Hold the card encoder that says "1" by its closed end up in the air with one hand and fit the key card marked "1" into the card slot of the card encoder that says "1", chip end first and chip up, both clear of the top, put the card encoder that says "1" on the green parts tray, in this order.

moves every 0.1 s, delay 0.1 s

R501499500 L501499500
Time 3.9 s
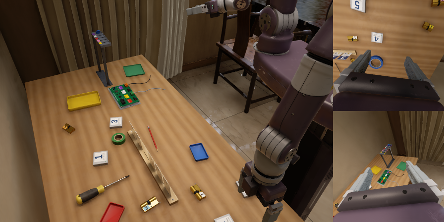C539 R526600564413530540546516587094e585519517 L552654348499600500533500405094e579535365

B500497502
B502491507
B504482513
B505473519
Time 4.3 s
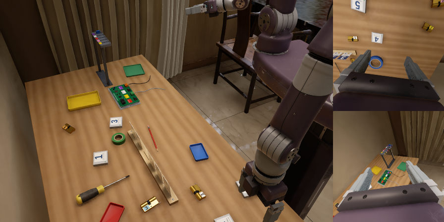C539 R524599564413530539545516588094e584519518 L552654348499600500534500406094e579535366

B507465526
B509457531
B511450536
B512444540
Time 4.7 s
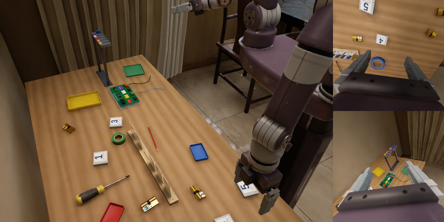C539 R509600569410530533538516591094e571519528 L552654356499600500540500409094e577535376

B513440544
B514437546
B515435548
B515434548
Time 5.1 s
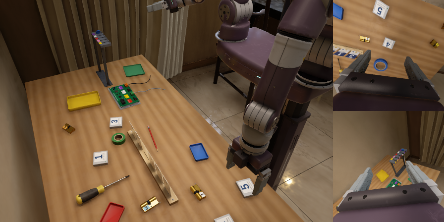C539 R475600576407530519525516596094e546519542 L549654371499600500554500416094e572535392

B515434548
B514437546
B513440544
B512444540
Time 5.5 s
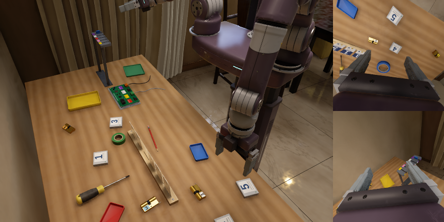C539 R441600578405530505511516598094e517519554 L545654385500600499565500424094e564535409

B511449537
B510456532
B508464526
B506472521
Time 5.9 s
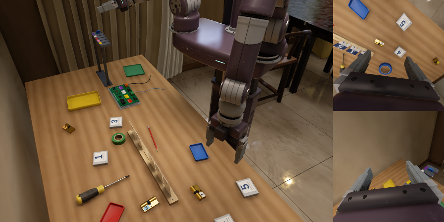C539 R416600575405530495500516599094e493519560 L540654395500600499573500431094e557535422

B504481515
L503500499 B502490507
hold
hold
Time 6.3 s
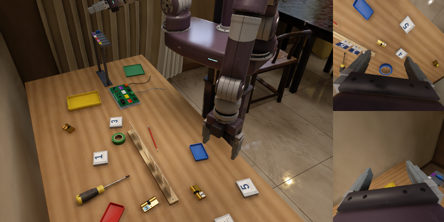C539 R408600573405530492496516599094e484519562 L538654398500600499575500434094e553535426

hold
hold
hold
hold
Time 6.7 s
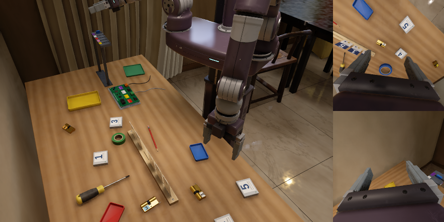C539 R409600573405530492496516599094e483519562 L539654398500600500575500434094e553535426

hold
hold
R502501496498501499500 L501500498499501500500
R502504492495502498500 L499500495498503500500
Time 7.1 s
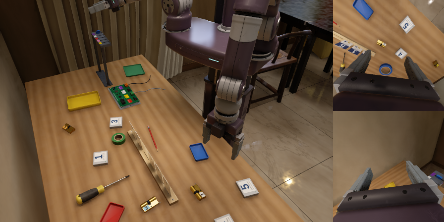C539 R409600573405530492497516599094e483519562 L538654398500600499575500434094e553535426

R503509485491503497500 L497501491496505501500
R503514478487504495500 L495502486494507501500
R504519469483506493500 L493502481492510501500
R505523462479508491500 L490502477490513501496
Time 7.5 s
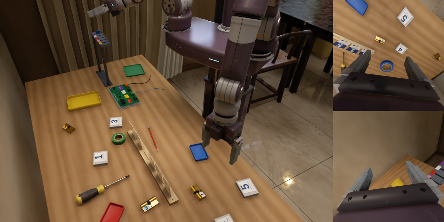C539 R410605565407535492504532595094e481520560 L536655393499600492569495428094e552536426

R506527457476510489500 L485503475488516502500
R506528454475511489500 L480502474487518503500
R507529452475512489500 L476501475487520504500
R507529453475513489500 L472500478487521504497
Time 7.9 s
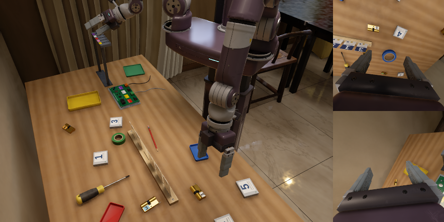C539 R411617546411546492525562575094e473523551 L529656382491597476549483414090e550539425

R507529453475514489500 L469499483488522505500
R507529453476515488500 L467498488490523506500
R508529453477516488500 L466499494491523507500
R508529453477516489500 L465500499493523507497
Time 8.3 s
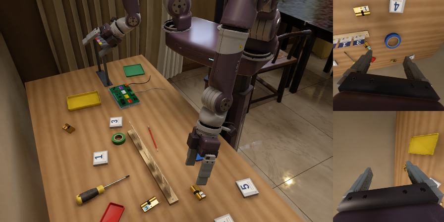C539 R413631525418557492550577539094e465529533 L515656375475591466520471406087e547543423

R508529453477517489500 L466499505495524507500
R508528454478518488500 L467500512496524507500
R508528454478519488500 L469501518497524507500
R507528453479519488500 L471502522499525506497
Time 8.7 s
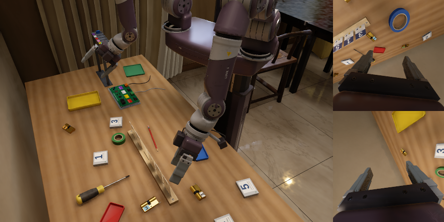C539 R416644504426567493567574496094e464536514 L499657378456585472490464407084e543546421

R507528453480519489500 L475504527501525505500
R507528453480520489500 L480505531502525503500
R507528454481521488500 L486506534503525502500
R506528454481522488500 L491507536504526501497
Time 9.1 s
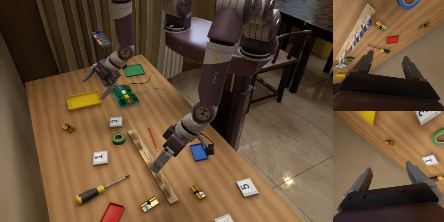C539 R418656486434574493570558459094e466545498 L490658387445583489462463415081e540549420

R506527453482522489500 L497509537505525500500
R506527453483522489500 L502509537505524498500
R506527454484523489500 L506509535505522497500
R506527455485523489500 L509509532506520496497
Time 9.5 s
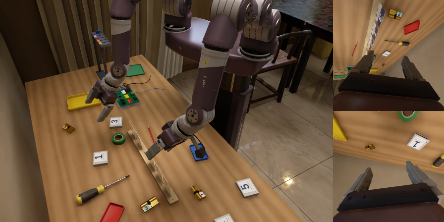C539 R421670463445583493553528420094e467555486 L488663404448584517430469435078e537552419

R505525459486521490500 L511511527505518496500
R504524464488519491500 L512515522504515496500
R503528470491516493500 L509522516503510497500
R501532477493512495500 L505527510502506498500
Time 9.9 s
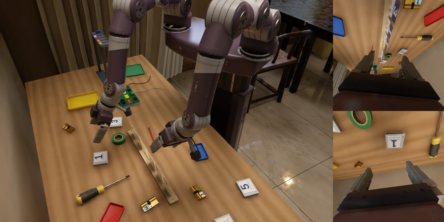C539 R423682445455589493527506404094e467568477 L492669414459585533415477453075e535557418

R500532487495507497500 L503527506
R498529496 L502522503500501500500
R498521501 L501514502
R498513503 L500508501
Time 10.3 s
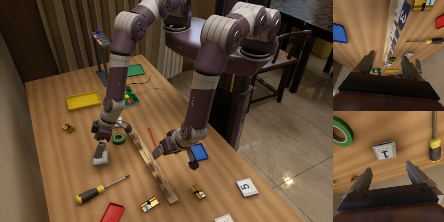C539 R424695440458591493517500401094e467583473 L493679416461585537413479456075e532567416

R498505503
hold
hold
L501499501
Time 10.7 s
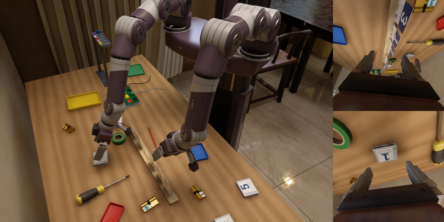C539 R424699440458591492518500402094e467587473 L493682416461585536413479456075e532569416

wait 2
R500498502
L501498502
R501498502
hold
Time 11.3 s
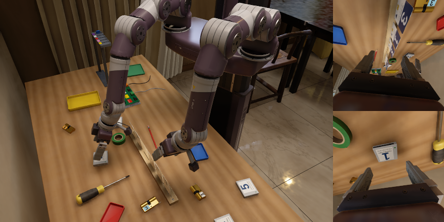C539 R423699440458590492518500402094e467586474 L493682416461585536413479456075e532569416

hold
hold
R500502502 L499501500501500498495
R500505502 L496503498503500496481
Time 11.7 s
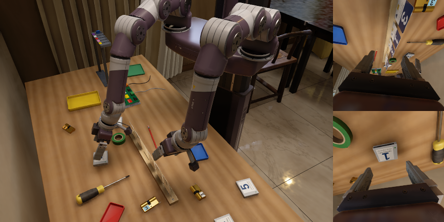C539 R423699440458590492518500402094e467586474 L493682416461585536413479456075e532569416

R499509501 L492506496505500493500
R498512501 L489509495506500490484
R497514501500500499500 L488511494506500488500
R497514501 L489512494506500488491
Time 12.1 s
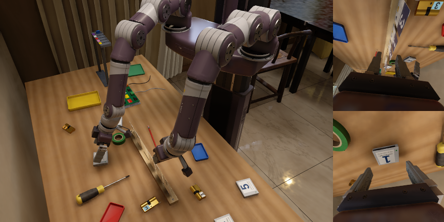C539 R423704441458591493518500402094e466590474 L489685414472586543411494455040e529575417

R498513501 L492515495504500490500
R498512501 L495517498502500493495
R498512501 L499519500501499497500
R498510501 L502520502
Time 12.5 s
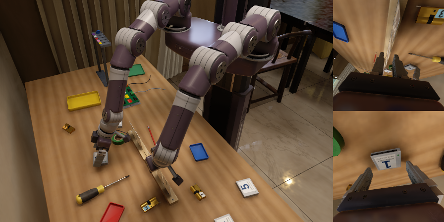C539 R421710440459591493518500402094e466597475 L486692412484586548411509455026e526590418

R499507501 L502516502
R500503501 L502511501
R500501501 L501505501
L501500501500500500497
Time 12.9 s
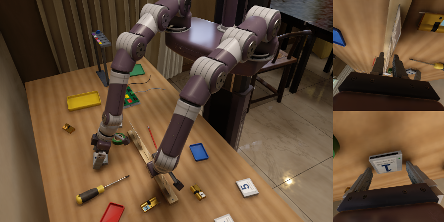C539 R420713440459591493518500402094e466602476 L486699412484586549411509455026e527598419

hold
L501499501
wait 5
R502498501
hold
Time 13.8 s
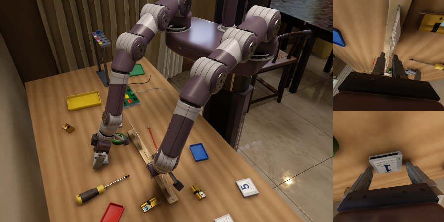C539 R420713440459591493518500402094e466602476 L486699412484586549411509455023e527598419

hold
R501499502
hold
R501499502500500500460 L500499501499500500477
R501499501500500500460
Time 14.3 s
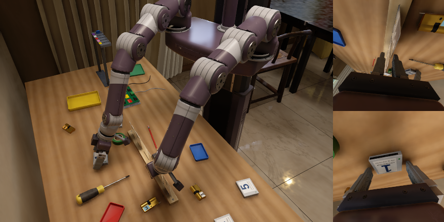C539 R420713440459591493518500402094e466602476 L486699412484586548411509455021e527598419

R501499501500500500460 L501499501500500500500
R501499502500500501460
R501499502500500501490
R501499501500500500490
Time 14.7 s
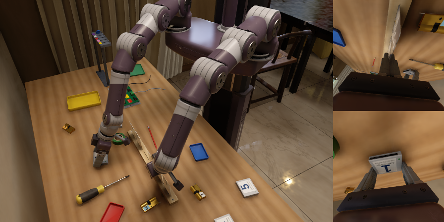C539 R421713440458591493518500402070e466602476 L486699412484586548411509455004e527598419

R501496501500500500490 L500496501
R501491502 L500490501
R501482502 L499483501
R501471501 L499478500
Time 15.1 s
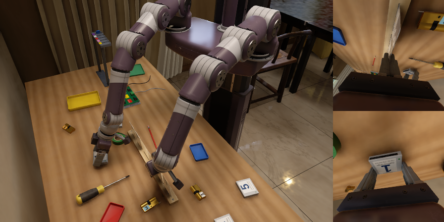C539 R421711440458591493518500402070e466601475 L486696412484586548411509455004e527596419

R502460502500501499500 L499468500
R504452502500502499500 L498456500
R512450504499506499500 L500451500503495500500
R523453507498511499500 L504453502507488501500
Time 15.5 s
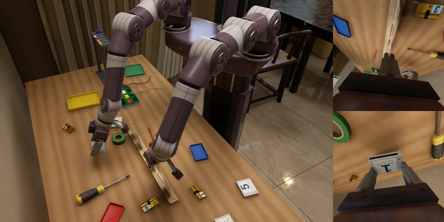C539 R421696440459591492517499401070e465584474 L485684412483586548411508454004e526582418

R535462510496516498500 L509461504512481502500
R544471512495521497500 L513472504515477502500
R549478513494525497500 L516482504518475502500
R551483514494526497500 L516487505520475501500
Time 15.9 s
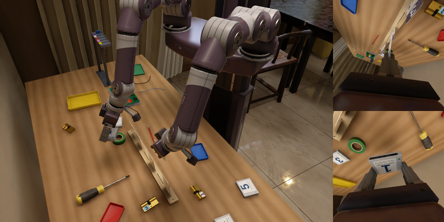C539 R437678444460591496490491401070e473565473 L489667413466576555429517432004e532568415

R551485515494526497500 L515489505520477501500
R551485514494526497500 L516490505521478501500
R551484514495526498500 L516490505522479501500
R551485514495526499500 L516490505524480500500
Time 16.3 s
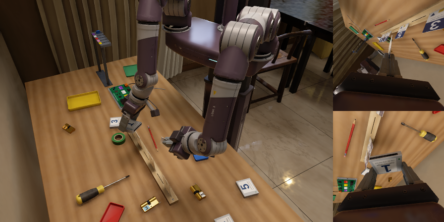C539 R459671449462593502453483414070e487555473 L496662414444557560456540420004e543568409

R549486514495525499500 L516489504525482500500
R544487512495523499500 L517489505526484501500
R538488511496520499500 L516490505526485501500
R532490510497517500500 L516490505527486501500
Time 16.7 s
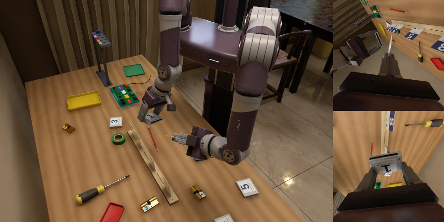C539 R479665453464593508426477437070e502548474 L504658416428534560476569432004e553573404

R527492508498514500500 L514491506526488501500
R522494507498512500500 L512492508524491501500
R516495505498509499500 L508493511521493501500
R510497504499505499500 L503496516517495501500
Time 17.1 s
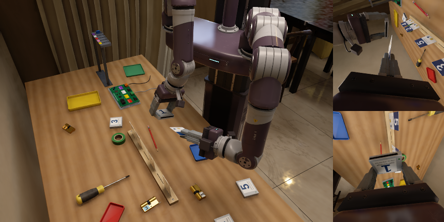C539 R489662456465593511416474453070e510545475 L509655417418514556485588456004e561581401

R505498503500503500500 L497499520512497501500
L491502525506499501500
L489503524502500500500
R500499501 L491502518
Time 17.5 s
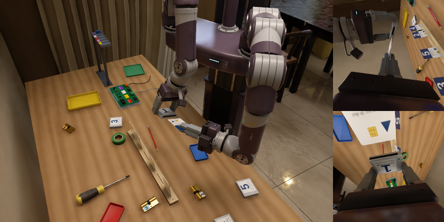C539 R492662456466593513413474457070e511544475 L508655427416502553485595473004e560586402

L495501510
hold
L501499502
hold
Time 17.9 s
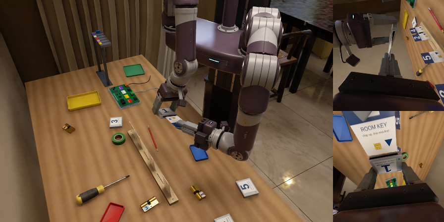C539 R492661456466593513413474457070e511544475 L506656430416502554486595473004e557586403

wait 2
L499499502
R499499502 L498499502
hold
R499500502
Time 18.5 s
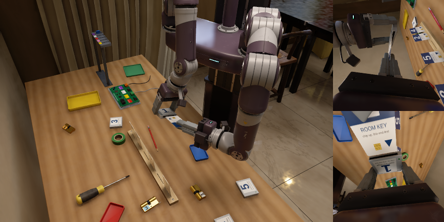C539 R492661456466593513413474457070e511544475 L506655430416502554486595473004e557586403

hold
hold
L499502504499499500500
L497504507499498500500
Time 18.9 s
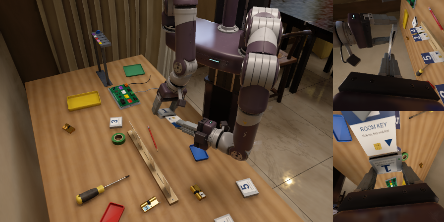C539 R492662456466593513413474457070e511544475 L506655430416502554486595473004e556586403

L496503508
L496501508
L497501509
L496501510
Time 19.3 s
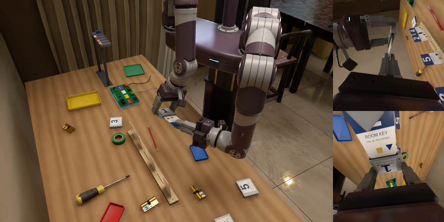C539 R492662456466593513413474457070e511544475 L504657433415503552486595472004e555587404

L494501512
R500499501499500500500 L493501514
L492502516
L491502517
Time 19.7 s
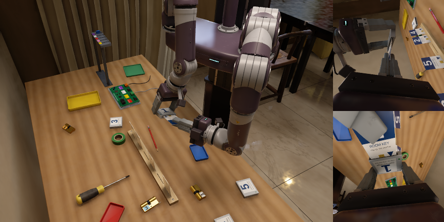C539 R492662457466593513413474457070e511544476 L502658436415503552486595472004e552588405

L493501514
L494500512
L496500510
L497500509
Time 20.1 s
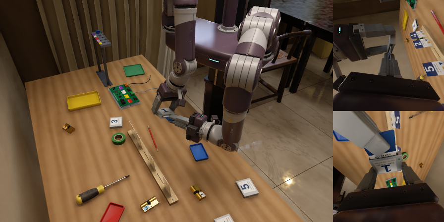C539 R492662457466593513413474457070e511544476 L499659442415503552486595472004e547589407

hold
hold
L499499502
L500498500
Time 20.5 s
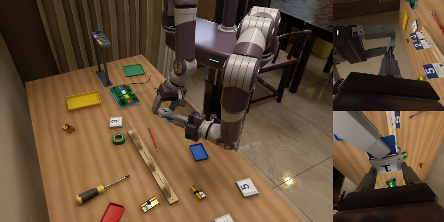C539 R492662457466593513413474457070e511544475 L498659443415503552486595472004e546590408

L501498499
L501498499
L501499500
hold
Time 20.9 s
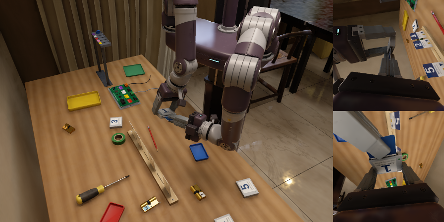C539 R492662456466593512413474457070e511544476 L499659442415503552486595472004e547589407

hold
L500499501500500500524
hold
L501499501
hold
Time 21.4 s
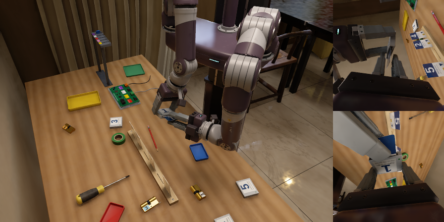C539 R492662456466593512413474457070e511544476 L499659442415503552486595472028e547590407

L502499499
L505498495
L510497489
L516496482
